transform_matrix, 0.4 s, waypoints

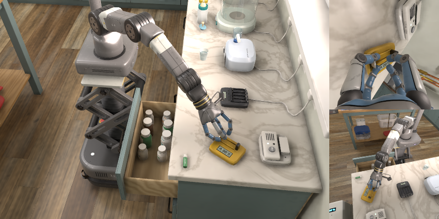R 531 -456 243, 59 -41 -69, 0 -86 51, 24, tips 0 -21 123, 16 0 121, 0 16 121, -22 0 123. Camera 409 -1169 1131, -8 67 -74, 99 11 -1
matrix: 0.804 0.004 0.595 0.531 0.306 -0.860 -0.407 -0.456 0.510 0.509 -0.693 0.243; gripper: 0.024; thumb: 0.000 -0.021 0.123; index: 0.016 0.000 0.121; middle: 0.000 0.016 0.121; ring: -0.022 0.000 0.123

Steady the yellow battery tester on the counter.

matrix: 0.805 0.005 0.593 0.517 0.305 -0.861 -0.407 -0.443 0.509 0.508 -0.695 0.243; gripper: 0.005; thumb: 0.000 -0.014 0.121; index: 0.013 0.000 0.120; middle: 0.000 0.013 0.120; ring: -0.013 0.000 0.120
